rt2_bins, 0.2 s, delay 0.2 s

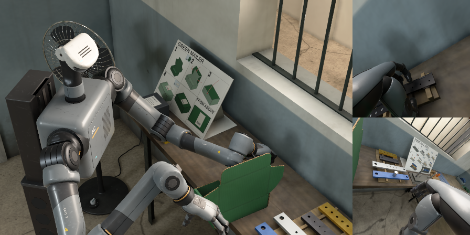R 542 -264 228, 0 0 -100, 100 0 0, 96, tips 17 -13 122, 29 106 123, 6 107 125, -18 107 121. L 690 239 42, 8 6 -100, -57 -82 -9, 22, tips 17 -21 108, 27 -75 109, 6 -44 75, -13 -40 67. Base. Camera 693 -1266 1414, -18 77 -61, 98 22 -1

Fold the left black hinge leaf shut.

0 128 128 128 128 128 128 0 128 128 128 128 128 128 128 128 128 128 128 128 112 152 132 125 133 132 185 128 128 128 128 128 128 128 128 128 128 128 128 128 128 128
